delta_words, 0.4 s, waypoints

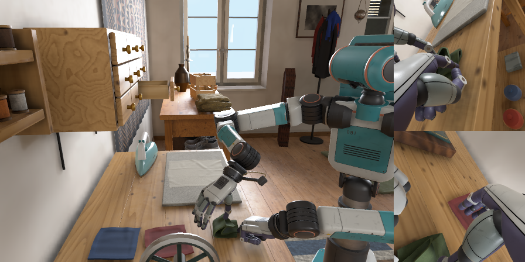R 53 511 687, -14 99 -3, -77 -13 -63, 83, tips 15 -2 122, 21 96 121, 4 97 123, -13 97 120, -28 96 102. L 161 573 646, -19 98 7, 62 18 -76, 0, tips 33 -78 94, 29 -111 115, 5 -29 74, -8 -26 69, -19 -28 64. Camera 570, 0 31 95, 100 0 0

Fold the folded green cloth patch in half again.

R right 0t500500500i500500500m500500500r500500500l500500500 L down 1 tipaway 0t500500500i500504502m500500500r500500501l501499500
